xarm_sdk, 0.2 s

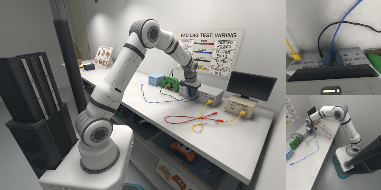R 521 468 50, 21 25 -94, -76 65 1, 15. Base. Camera 299 -367 434, -12 89 -43, 99 12 -2
arm.set_servo_cartesian([520.5, 468.0, 50.2, 179.7, 19.2, -130.8])
arm.set_gripper_position(114)
base.move(0.0, 0.0, 0.0)

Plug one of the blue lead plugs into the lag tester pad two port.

arm.set_servo_cartesian([520.1, 466.0, 50.9, 179.6, 18.7, -130.8])
arm.set_gripper_position(192)
base.move(-0.3, 0.0, 0.0)
